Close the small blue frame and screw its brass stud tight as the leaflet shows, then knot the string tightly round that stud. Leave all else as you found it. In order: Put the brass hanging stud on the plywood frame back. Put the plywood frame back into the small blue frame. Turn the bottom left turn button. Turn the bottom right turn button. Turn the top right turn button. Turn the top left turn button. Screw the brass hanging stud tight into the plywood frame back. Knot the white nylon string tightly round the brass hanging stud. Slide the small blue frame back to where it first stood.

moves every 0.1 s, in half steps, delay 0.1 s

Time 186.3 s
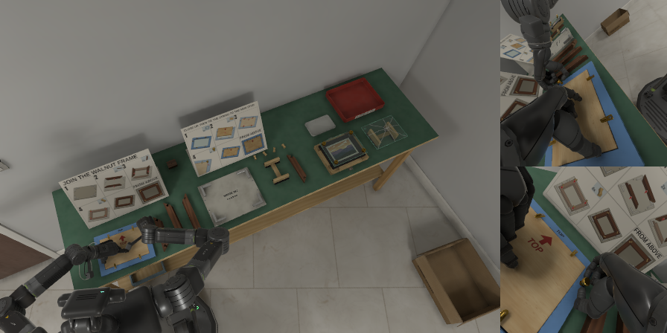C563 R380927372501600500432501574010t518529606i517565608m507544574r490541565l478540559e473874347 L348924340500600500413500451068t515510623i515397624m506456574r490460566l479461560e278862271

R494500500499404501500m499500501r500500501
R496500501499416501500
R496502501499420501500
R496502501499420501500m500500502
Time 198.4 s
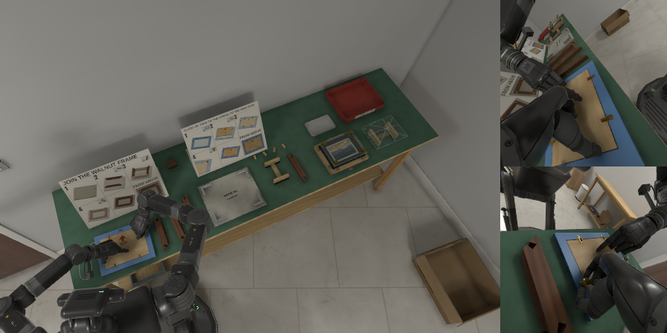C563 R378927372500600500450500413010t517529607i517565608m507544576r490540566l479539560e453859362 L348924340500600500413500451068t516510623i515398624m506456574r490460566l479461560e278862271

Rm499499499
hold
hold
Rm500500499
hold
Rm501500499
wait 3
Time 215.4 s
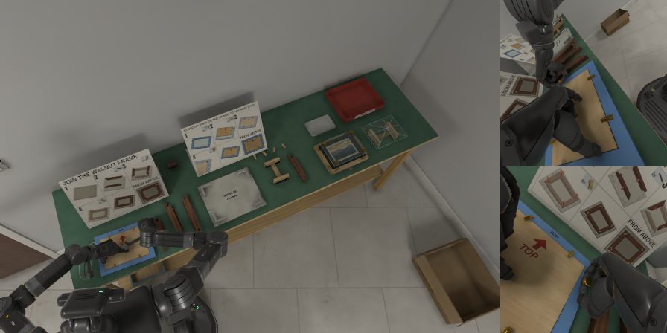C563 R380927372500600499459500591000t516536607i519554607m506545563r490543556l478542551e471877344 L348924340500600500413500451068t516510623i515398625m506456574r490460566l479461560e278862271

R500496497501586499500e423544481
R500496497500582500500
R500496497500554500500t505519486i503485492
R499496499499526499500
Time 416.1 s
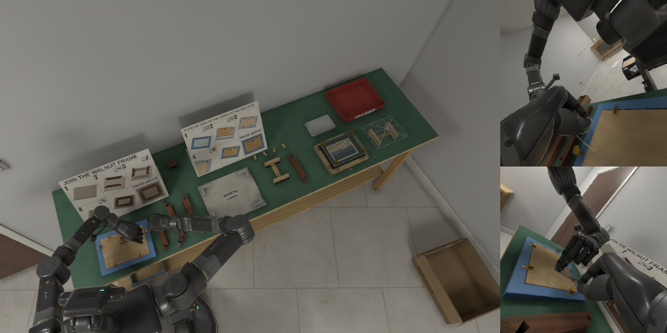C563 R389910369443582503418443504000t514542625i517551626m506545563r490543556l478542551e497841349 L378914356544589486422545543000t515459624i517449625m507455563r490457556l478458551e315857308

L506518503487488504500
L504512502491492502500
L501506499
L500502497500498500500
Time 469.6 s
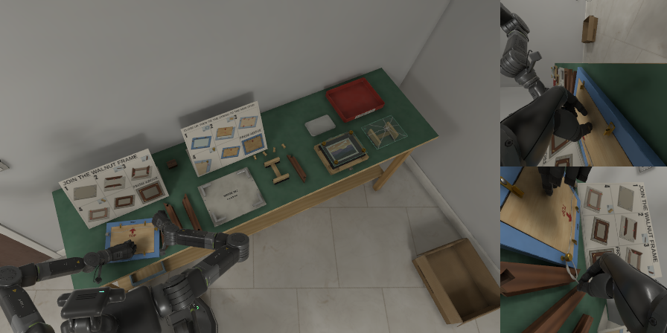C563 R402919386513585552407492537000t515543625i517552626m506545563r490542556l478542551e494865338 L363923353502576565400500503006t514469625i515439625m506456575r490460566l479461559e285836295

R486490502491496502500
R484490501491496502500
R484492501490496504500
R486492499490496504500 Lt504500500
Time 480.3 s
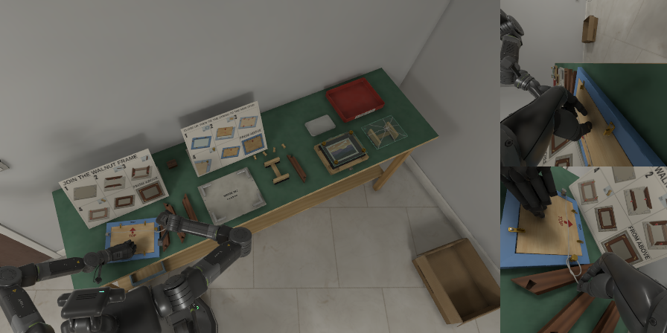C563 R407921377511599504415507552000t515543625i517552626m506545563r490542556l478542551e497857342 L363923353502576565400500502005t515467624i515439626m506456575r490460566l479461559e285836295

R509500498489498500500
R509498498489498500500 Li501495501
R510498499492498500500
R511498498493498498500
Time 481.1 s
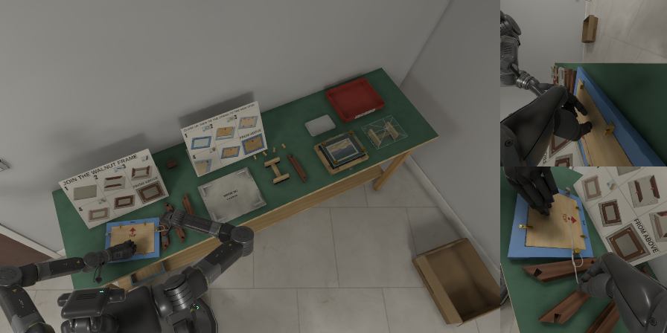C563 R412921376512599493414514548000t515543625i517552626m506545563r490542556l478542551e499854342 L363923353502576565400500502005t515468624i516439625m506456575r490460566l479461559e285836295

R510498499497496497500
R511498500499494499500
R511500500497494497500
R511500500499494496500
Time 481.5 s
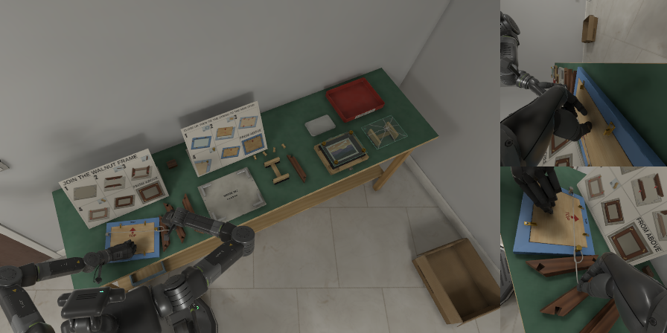C563 R414921375514599492412516545000t515543625i517552626m506545563r490542556l478542551e499853341 L363923353502576565400500502005t515468624i515438625m506456575r490460566l479461559e285836295

R510500502499494496500
R510498502500494497500
R511500500499494499500
R511500500499494499500
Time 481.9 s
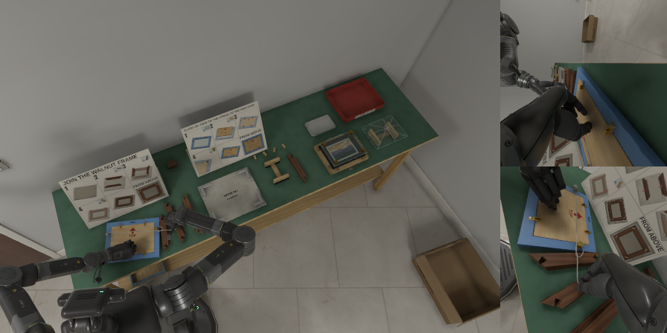C563 R417921376517598491411519541000t515543625i517552626m506545563r490542556l478542551e500852341 L363923353502576565400500502005t515468624i515438625m506456575r490460566l479461559e285836295

R511500500497494497500
R511498500 Lt503502501
R508498500500496497500
R507500499500496497500 Li501496502
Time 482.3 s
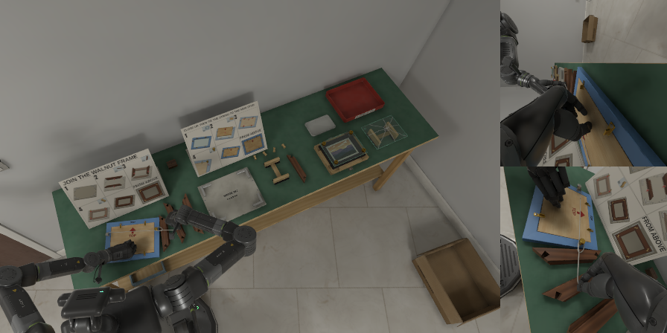C563 R420921376518598491410520538000t515543625i517552626m506545563r490542556l478542551e501850341 L363923353501576565400500502005t514467624i515438625m506456575r490460566l479461559e285836295

hold
hold
Li500495501
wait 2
Lt503502500
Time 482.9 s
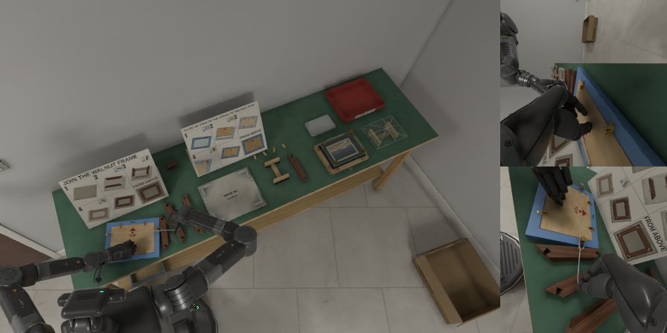C563 R420921375519598491409521536000t515543625i517552626m506545563r490542556l478542551e502850341 L363923353502576565400500502005t515468624i515439625m506456575r490460566l479461559e285836295

hold
R496498501
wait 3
R500498500
R503498500 Lt502501500
R508500500 Li500494501
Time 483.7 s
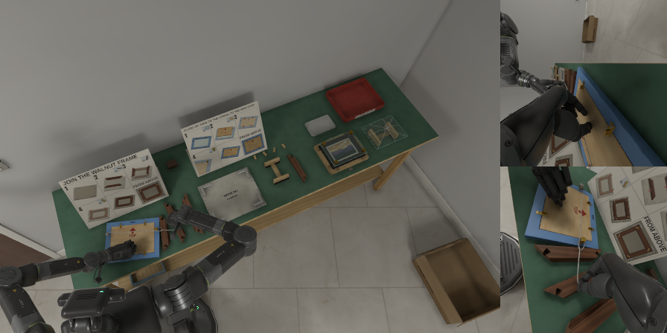C563 R420921375519598491409521536000t515543625i517552626m506545563r490542556l478542551e501850341 L363923353502576565400500503005t515468624i515439625m506456575r490460566l479461559e285836295

R511500500
R511500500
R510498502 Lt503500501
R510498502
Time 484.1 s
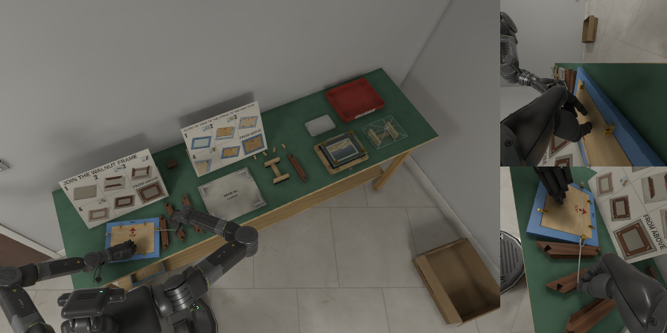C563 R422921375519598491409521536000t515543625i517552626m506545563r490542556l478542551e503849340 L363923353502576565400500502006t515468624i515439625m506456575r490460566l479461559e285836295

R510498502
R511500500
R511500500
R511500500 Li500496502
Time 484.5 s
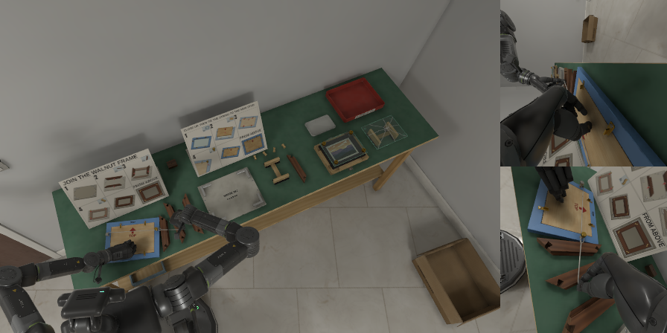C563 R425921376519598491409521536000t515543625i517552626m506545563r490542556l478542551e504847339 L363923353501576565400500502005t515467624i515438625m506456575r490460566l479461559e285836295

R510498502
R510500502
R510500502 Lt503501500
R511502500
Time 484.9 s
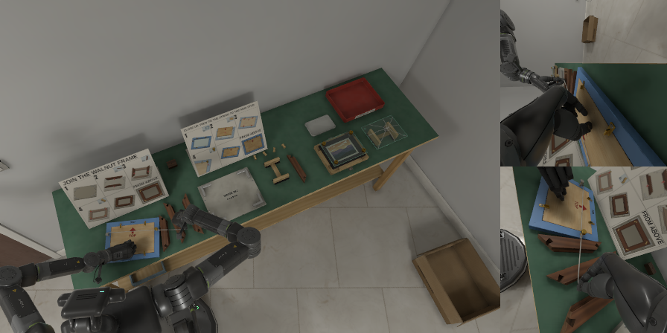C563 R427921376519598492409521536000t515543625i517552626m506545563r490542556l478542551e505846338 L363923353502576565400500502005t515468625i515439626m506456574r490460566l479461559e285836295

R511502500
R510504502
R510502502 Li500494501
R510500502
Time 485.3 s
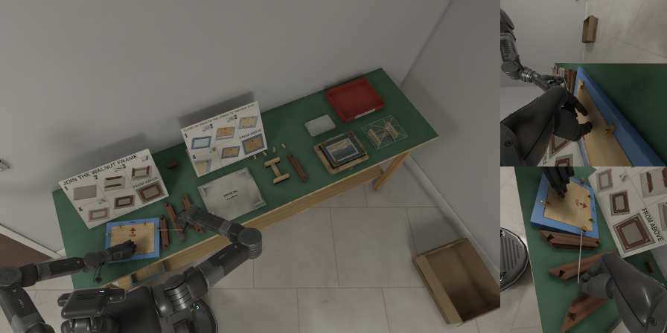C563 R430921376519598491409521536000t515543625i517552626m506545563r490542556l478542551e507845337 L363923353502576565400500503005t515468624i515439626m506456574r490460566l479461559e285836295

R511498503
R511498503
R513498502 Li500495500
R513498502 Lt502500500
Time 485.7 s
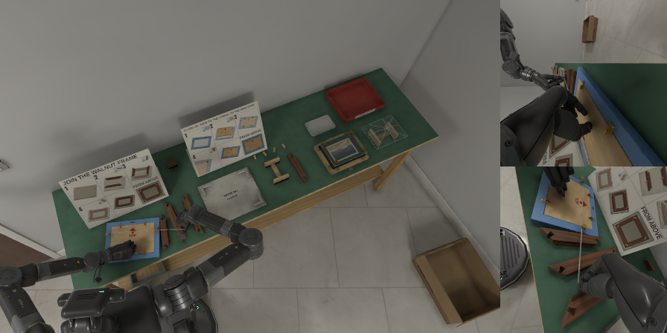C563 R432921376519598491409521536000t515543625i516553626m506545563r490542556l478542551e508844336 L363923353502576565400500502005t515468624i515439626m506456575r490460566l479461559e285836295

R511496500
R513496502
R514498501
R515500502 Li501497502
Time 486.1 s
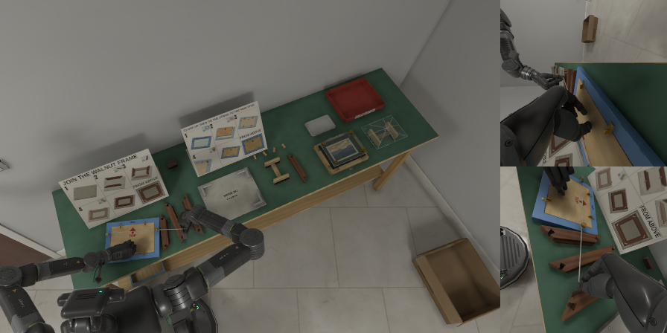C563 R434921376519598491409521536000t514543625i516553626m506545563r490542556l478542551e509842335 L363923353502576565400500502005t514467624i515437625m506456575r490460566l479461559e285836295

R515500502 Lt503501501
R497500500 L500500500500500500500
L499500501i501498501
Lt502502500
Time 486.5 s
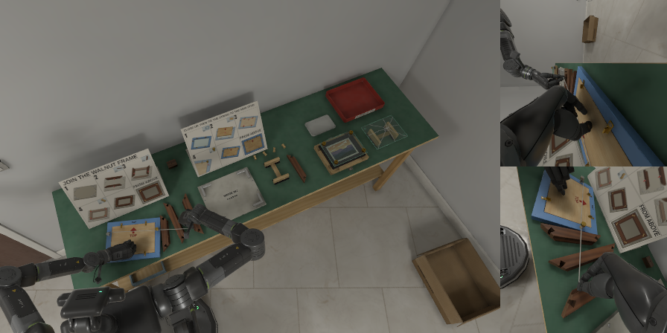C563 R434921376519598491409521536000t514544625i516554626m506545563r490542556l478542551e509842335 L363923353502576565400501502006t516467625i516436626m506456574r490460566l479461559e285836295

Li499500500
hold
Li500501499
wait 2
Lt501501501i500501500
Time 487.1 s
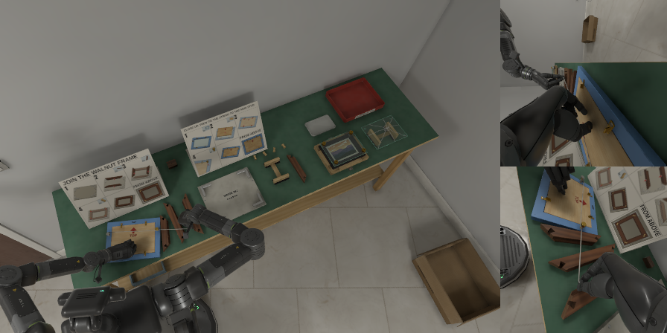C563 R434921376519598491409521536000t514544625i516554626m506545563r490542556l478542551e509842335 L363923353502576565400500502006t516468624i516438625m506456575r490460566l479461559e285836295

hold
hold
Lt501501500i500501500
hold
hold
Li499501500
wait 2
Lt501500500
hold
Rt502512496i503485495m500500501 Li500501499
Rt501503498i501494498m500498503r500499502l501499503
Rt500492499i498506500m500498508r500498505l501498507 Lt500501500
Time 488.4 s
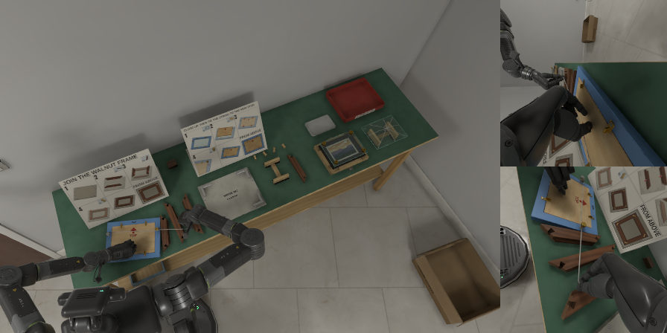C563 R434921376519598491409521536000t515542626i518553626m506545564r490542556l478542551e509842335 L363923353502576565400500502005t515468624i516439625m506456574r490460566l479461559e285836295

Rt500490499i497510500m500500506r500498509l500498505 Li500499500
Rt500490498i498513499m500500506
Rt500494499i499508498m500501505l500500502 Li500499501
Rt500498500i500503499m500500502
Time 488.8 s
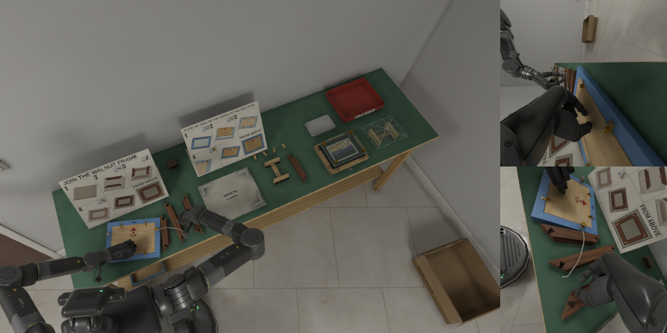C563 R434921377519598491409521536006t515532624i515562625m506543572r490540565l478539557e509842335 L363923353502576565400500502005t515468624i516440625m506456575r490460566l479461559e285836295

Rm500500501r500500501 Li500498501
Ri500499501l500500501 Lt500500501i499498501
Lt500499500i499497500
Ri500499500
L499500499
R500492497501502504500 L499494496500498500500
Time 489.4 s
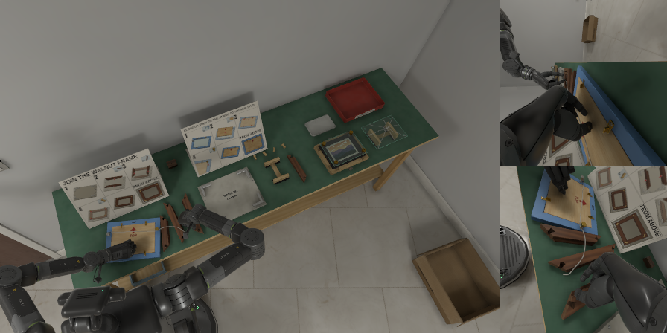C563 R434921376519598491409521536007t515531624i515563626m506543574r490540566l478540559e509842335 L363923353502576565400500502005t515468624i515439625m506456575r490460566l479461559e285836295

R500484497504504507500 L497486497497496500500
R499476496507506513500 L496476496496494501500
R497470494509510519500 L494470497494492500500i500501500
R496466496512512522500t500494500i499506500 L489470497493490498500t500507500i500494500
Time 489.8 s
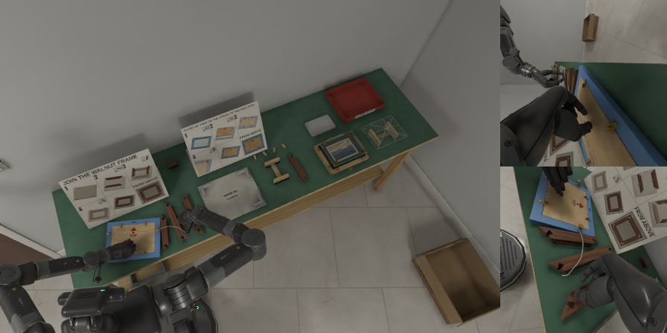C563 R434919376515599493409516539007t515531624i516562625m506543574r490540566l478540559e511839334 L363921353500577564400500500005t515467624i515438625m506456575r490460566l479461559e285833296

R492468494512514522500t500493500i499507500 L482472501493484495500t500509500i500491500
R485474492515514522500 L469478507493478493500
R479480492515516522500i500503500 L460486512492474488500
R475482490515516522500 L453492516492472486500
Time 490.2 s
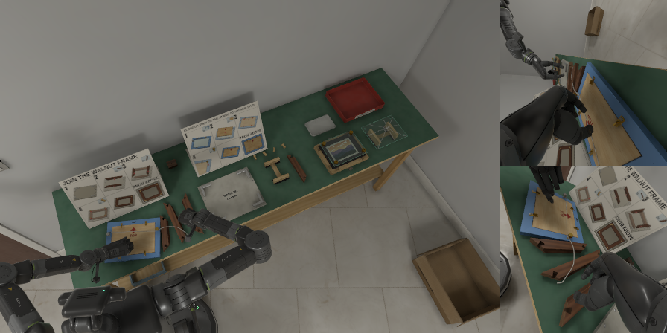C563 R432913376500600501412500547016t515525624i515568625m506543574r490540566l478540559e514832330 L359916353496580560401502490017t515475624i516431625m506456575r490460566l479461559e284827295

R474484489515518522500 L451494518491470484500
R474486489515518522500 L452494519492468486500
R475486490513516520500 L454494518492470486500
R475486490513514520500 L454496518492472486500
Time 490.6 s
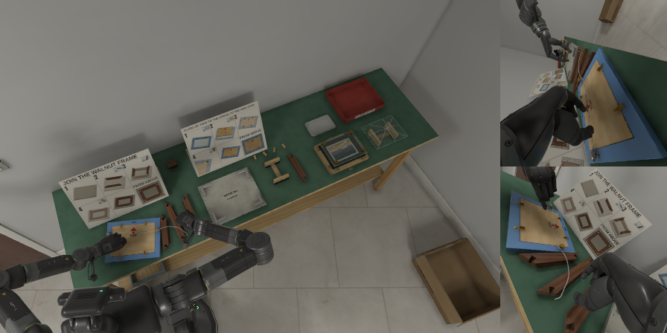C563 R427910375487598511419483556017t515524624i515569625m506543574r490540566l478540559e516830328 L350915357493584554405511470018t515476624i516429625m506456575r490460566l479461559e279829289

R473486492515514519500 L453496516492470486500
R475488490513514518500 L452494519492470486500
R480488493511512515500 L452494519493470487500
R486490497507508510500 L457494515492474488500
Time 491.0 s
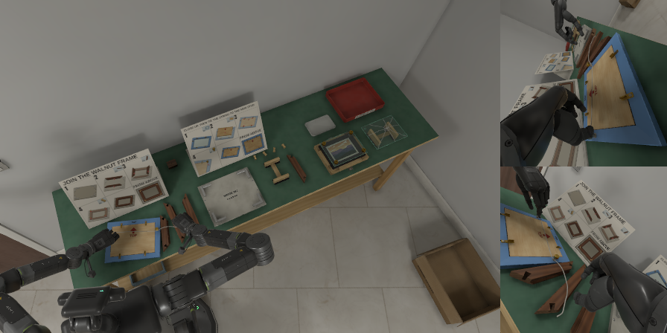C563 R421908374475594523429466562017t515524624i515569625m506543574r490540566l478540559e516832327 L340915361491588547416518449018t515476624i516429625m506456575r490460566l479461559e276831284

L468496510495480491500
L477496508497486494500
hold
hold
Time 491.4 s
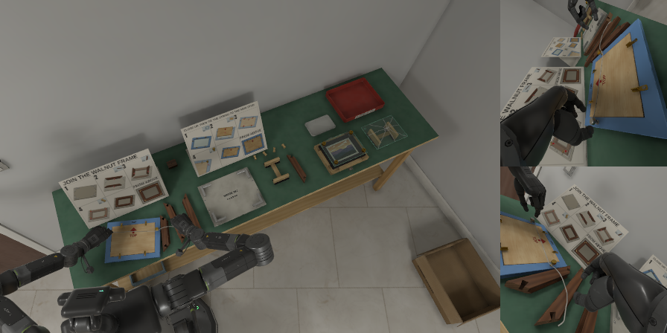C563 R420907374473593525431463563017t515524624i515569625m506543574r490540566l478540559e516833327 L335914363490590542424520439018t515476624i516429625m506456575r490460566l479461559e275831283

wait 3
R499498496
R499496496
hold
hold
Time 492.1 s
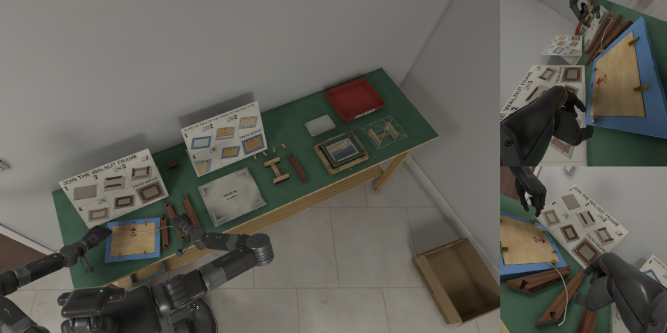C563 R420907373473593525431463563017t515524624i515569625m506543574r490540566l478540559e516833327 L334914363490590542424521438018t515476624i516429625m506456575r490460566l479461559e275831283

R499498499
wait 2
L497502500
L499506501
L498512504
L498516507
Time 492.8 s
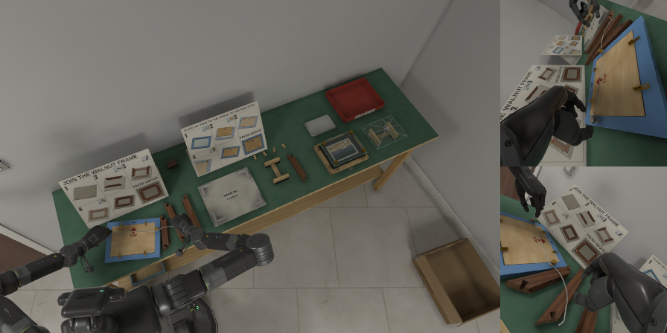C563 R420907373473593525431463563017t515524624i515569625m506543574r490540566l478540559e516832327 L334915363490590542424521438018t515476624i516429625m506456575r490460566l479461559e275832283

L497520508
L497520508
L497520506
L497516506
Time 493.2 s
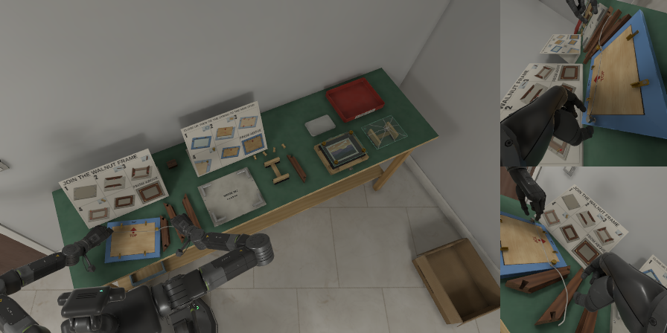C563 R420907373473593525431463563017t515524624i515569625m506543574r490540566l478540559e516832327 L334919365490590542424520438018t515476624i516429625m506456575r490460566l479461559e276835284

L498514504
hold
L500502500
L499500499
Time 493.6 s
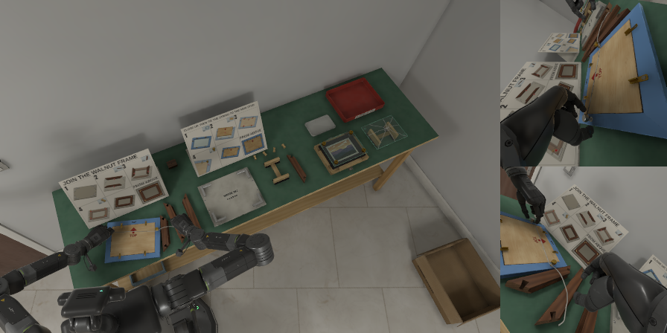C563 R420907373473593525431463563017t515524624i515569625m506543574r490540566l478540559e516832327 L334922366490590542424520438018t515476624i516429625m506456575r490460566l479461559e277838284

hold
hold
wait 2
Lt500496500i499503500
Lt500495500i499504500
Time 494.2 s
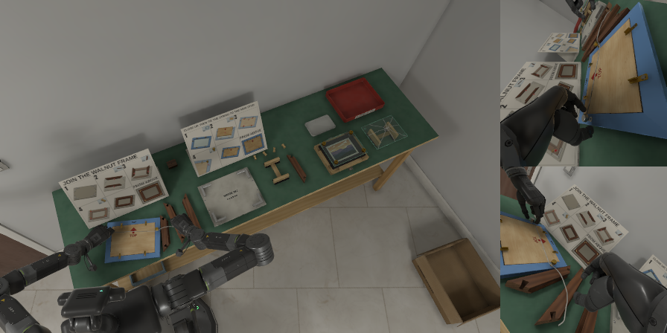C563 R420907373473593525431463563017t515524624i515569625m506543574r490540566l478540559e516832327 L334922366490590542424521438018t515476624i515430625m506456575r490460566l479461559e277838284

Lt500495500i500505500
Lt500496500i500505500
Lt500496500i500505500
Li500505500
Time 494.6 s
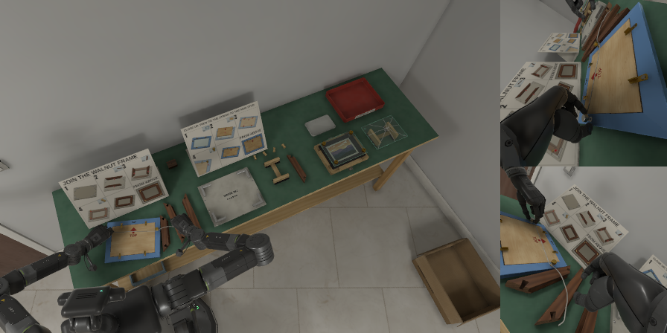C563 R420907373473593525431463563017t515524624i515569625m506543574r490540566l478540559e516832327 L334922366490590542424521438009t515470624i515435626m506456574r490460566l479461559e277838284

Lt500497500i501506500
Lt500496500i501506500
Lt500496500i500501499
Lt500498499i500505498
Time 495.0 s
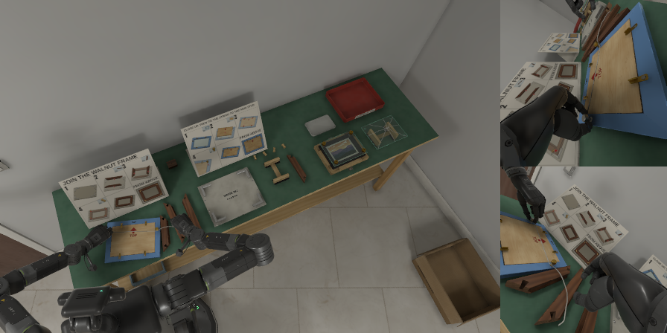C563 R420907373473593525431463563017t515524624i515569625m506543574r490540566l478540559e516832327 L334922366490590542424521438005t515467625i516439626m506456574r490460566l479461559e277838284

Lt500494498i501509497m500500498r500500498l500499499
Lt501490496i502514496m500500497r500500497l501500497
Lt501489497m500500497r500500497l501499497
Li502512496m500500497r500500497
Lm500500497r500500497l500500498
Lm500500497r500500497l500500498
Lm500500497r500500497l500500498
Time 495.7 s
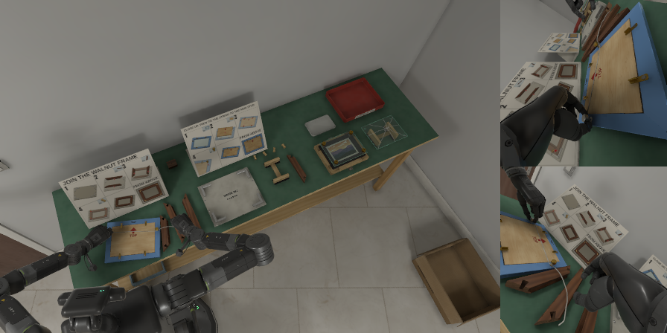C563 R420907373473593525431463563017t515524624i515569625m506543574r490540566l478540559e516833327 L334922366490590542424521438003t515467624i516440626m506456570r490460561l479460556e277838284

hold
Lm500500497r500499498l500499498
hold
L496498498m500500497r499499498l500499498
hold
Lm500500497r500499499l500499499
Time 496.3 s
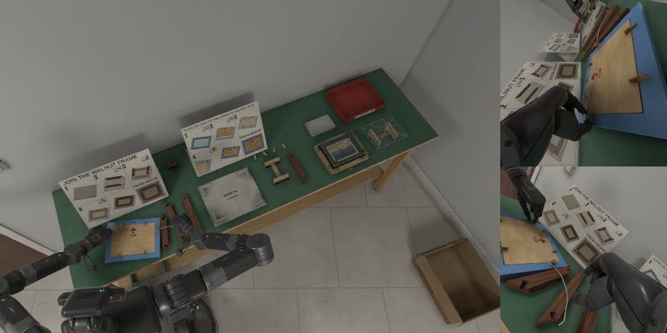C563 R420907373473593525431463563017t515524624i515569625m506543574r490540566l478540559e516833327 L334922366490590542424521438004t515466624i516440626m506455565r490459557l478459552e277838284

hold
hold
L496498496500498500500r499498499
L495498491500496500500
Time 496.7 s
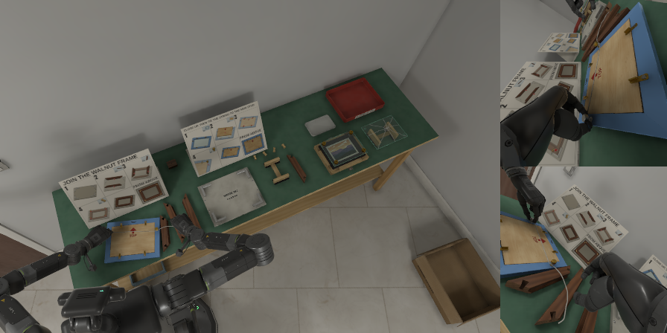C563 R420907373473593525431463563017t515524624i515569625m506543574r490540566l478540559e516833327 L334922366490590542424521438004t515467624i516440626m506455562r490458556l478458551e277838284

L491498484500492500500e493498490
L488498478500490500500e491496487
L486498472500488500500
L484498471500486500500
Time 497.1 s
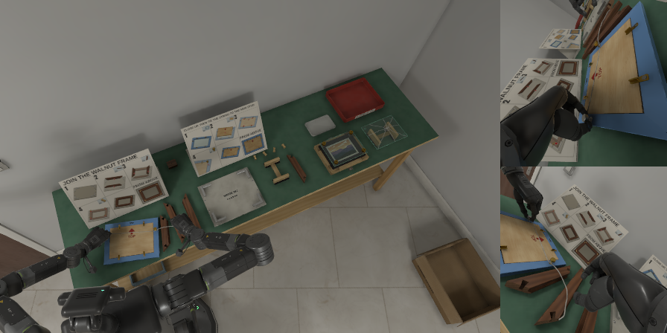C563 R420907373473593525431463563017t515524624i515569625m506543574r490540566l478540559e516833327 L332922363487590541428520433004t515466624i516440626m506455562r490457556l478458551e275838281

L483498470499484499500
L483498470500484500500
L484498471500486500500
L486498470500486500500
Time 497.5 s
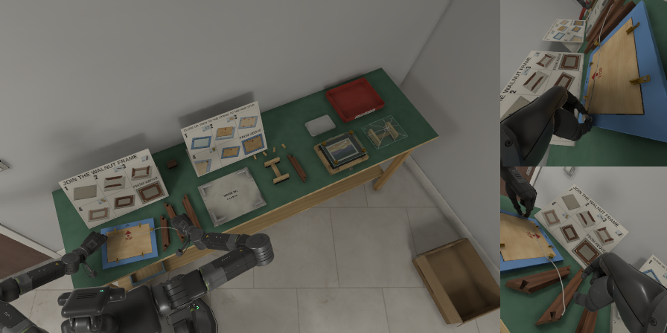C563 R420907373473593525431463563017t515524624i515569625m506543574r490540566l478540559e516833327 L329922358483590540435520427004t515466624i516440626m506455562r490457556l478458551e273839278

L486498470500484500500
L486498470501484499500
L486498472501486499500
L487498474500488500500
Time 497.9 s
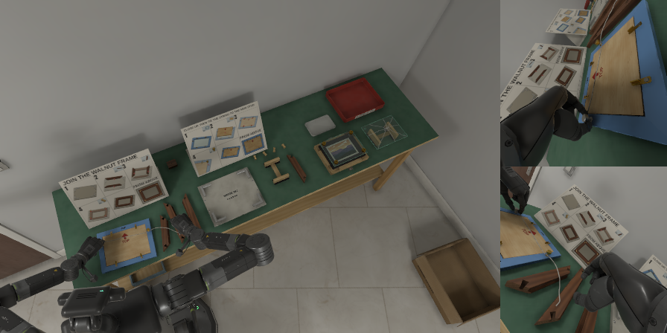C563 R420907373473593525431463563017t515524624i515569625m506543574r490540566l478540559e516833327 L326922352479590538444521420004t515467624i516440626m506455562r490457556l478458551e270841271

L490498480500490500500
L492498486500492500500
hold
L499498496
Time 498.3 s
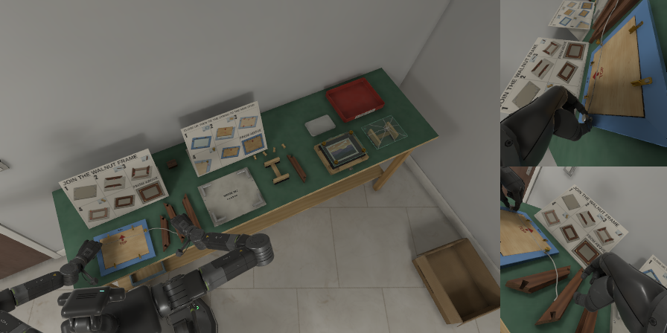C563 R420907373473593525431463563017t515524624i515569625m506543574r490540566l478540559e516833327 L324922349477590537448521417004t515467624i516440625m506455562r490457556l478458551e270842269

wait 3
Lt501494498i501506498
Lt501500500i500501500
Lt500501500i500499500
Lt500501500i500499500
Lt500502500i500498500
Lt500503500i500497500
Lt500508500i499492500m500501504r500502504l501502502
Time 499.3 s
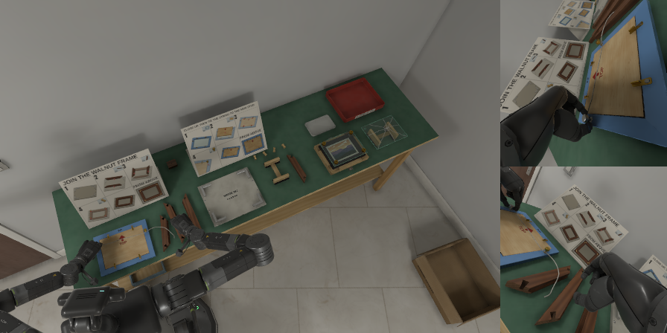C563 R420907373473593525431463563017t515524624i515569625m506543574r490540566l478540559e516833327 L324922349477590537448521417007t515469624i516438626m506455562r490457556l478458551e270842269

Lr500501504l501502503
Lm500501508r500502507l501502506
Lm500500505
Lm500500503r500499503l500501503
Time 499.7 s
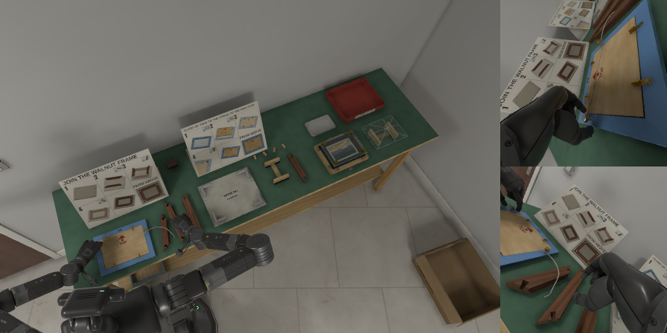C563 R420907373473593525431463563017t515524624i515569625m506543574r490540566l478540559e516833327 L324922349477590537448521417018t515476624i515430626m506457567r490459561l479460555e270842269

Lm500500502r500500502l500500502
Lm500500502r500500502
Lm500500502l500500502
Lm500500502r500501501
Lm500500502
R499496499t500495500i500505500 L500496497m500499502
R500490497501502501500 L500490494
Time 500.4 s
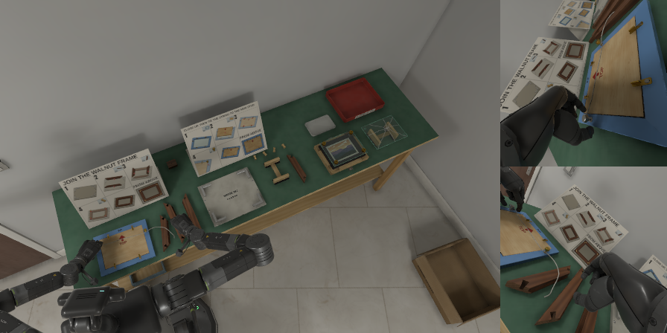C563 R420907373473593525431463563018t515524624i515570625m506543574r490540566l478540559e516833327 L324922349477590537448521417018t515477624i515430626m506457573r490460566l478461560e270842269

R500482494 L502478490
R502474493501502501500 L506464483
R500468492501502501500 L511448476500502500500t500504500i500496500e488460490
R500464492503504503500 L514432468500506500500e484446482
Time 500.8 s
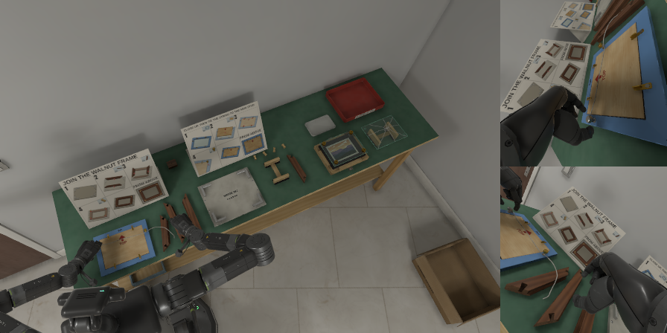C563 R420903372472592526433462563025t515519624i515574625m506543574r490540566l478540559e516829327 L326916346477590537448521417020t515478624i515429626m506456574r490460566l478461560e268838267

R502462493 L512418462500508500500
R502464493501504501500 L510410455500510500500
R502468493501504501500 L509418459500510500500
R499476493 L506440468500508500500
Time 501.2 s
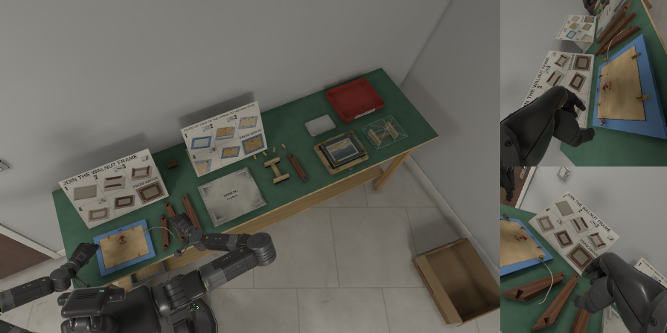C563 R421897371472592528435460564025t515519624i515574625m506543574r490540566l478540559e517824326 L328901339479590539443521420025t515481624i515426626m506456574r490460566l478461560e266829263

R499486496 L502464482
R499494499
L500494500
hold
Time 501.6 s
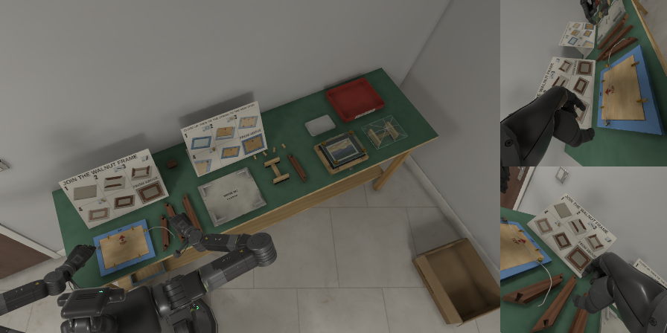C563 R421894371471591528435460565025t515519624i515574625m506543574r490540566l478540559e517822325 L329895336480590539441521422025t514481624i515426626m506456574r490460566l478461560e264824258

hold
hold
L499500499
hold
